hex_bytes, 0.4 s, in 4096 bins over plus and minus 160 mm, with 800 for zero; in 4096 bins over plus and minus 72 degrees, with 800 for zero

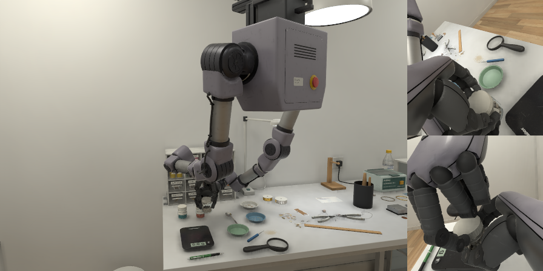R 1 466 1108, -5 56 -83, -100 -7 1, 38, tips 14 19 124, 23 71 125, 5 74 126, -12 43 56, -28 40 51. L 1 431 1108, 0 100 0, -100 0 10, 38, tips 17 -20 124, 23 -73 126, 5 -72 125, -12 -43 55, -28 -40 51. Base. Camera 1332, 0 13 99, 100 3 0

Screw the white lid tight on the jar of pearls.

800800800800800800C178008008008008008008008008008008008008008008007F97FF7F780080080090E80B8A681880377980A80079880F800800800800800800800800800
